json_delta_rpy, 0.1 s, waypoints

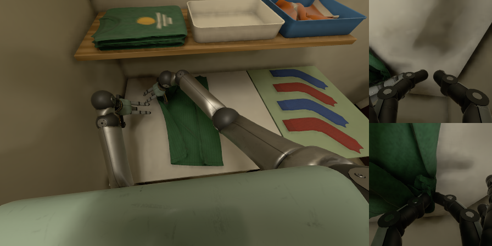R 719 100 801, 42 34 -84, -41 90 15, 0, tips 0 -8 146, 23 82 144, 0 9 148, -23 78 145. L 567 238 851, 46 -4 -89, 1 100 -4, 7, tips 0 13 145, 23 -101 130, 0 -11 146, -23 -99 132. Base. Head -6 59. Camera 123 -7 1413, 51 -6 -86, -11 -99 0

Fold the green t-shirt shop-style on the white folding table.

{"right": {"position": {"x": -0.3, "y": 1.1, "z": -5.8}, "rotation": {"roll": -0.5, "pitch": 0.7, "yaw": 0.4}, "thumb": {"thumb_x": 0.0, "thumb_y": 34.4, "thumb_z": -23.6}, "index": {"index_x": 0.0, "index_y": -0.3, "index_z": 0.2}, "middle": {"middle_x": 0.0, "middle_y": -48.6, "middle_z": -40.5}, "ring": {"ring_x": 0.0, "ring_y": 0.1, "ring_z": -0.1}}, "left": {"position": {"x": -0.7, "y": -0.4, "z": 0.5}, "rotation": {"roll": -0.1, "pitch": 0.2, "yaw": 0.3}, "grip": 0.06, "thumb": {"thumb_x": 0.0, "thumb_y": -0.4, "thumb_z": -0.2}, "index": {"index_x": 0.0, "index_y": -1.5, "index_z": -1.5}, "middle": {"middle_x": 0.0, "middle_y": -0.1, "middle_z": 0.1}, "ring": {"ring_x": 0.0, "ring_y": -3.3, "ring_z": -3.3}}, "base": {"forward": 0.1, "left": 0.2, "turn_left": 0.0}}
